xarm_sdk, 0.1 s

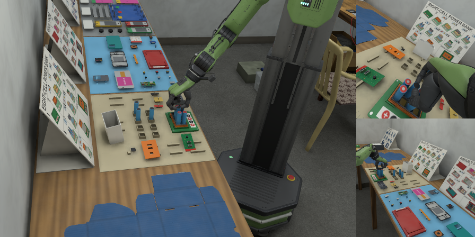R 483 -367 71, 10 7 -99, 70 -72 1, 6, tips 18 32 106, 18 61 108, 7 45 63, -11 43 56. Base. Camera 1647 34 922, -77 -26 -59, -39 92 10
arm.set_servo_cartesian([483.3, -366.7, 71.4, 179.1, -6.9, 44.3])
arm.set_gripper_position(49)
arm.move_thumb(17.5, 32.3, 106.1)
arm.move_index(18.0, 60.7, 107.9)
arm.move_middle(6.6, 45.1, 62.6)
arm.move_ring(-10.7, 42.9, 55.7)
base.move(0.0, 0.0, 0.0)

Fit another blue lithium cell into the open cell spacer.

arm.set_servo_cartesian([483.5, -366.0, 71.5, 179.2, -6.9, 44.3])
arm.set_gripper_position(0)
arm.move_thumb(17.7, 37.8, 103.6)
arm.move_index(19.1, 53.6, 104.5)
arm.move_middle(6.6, 44.3, 63.1)
arm.move_ring(-10.2, 42.6, 56.0)
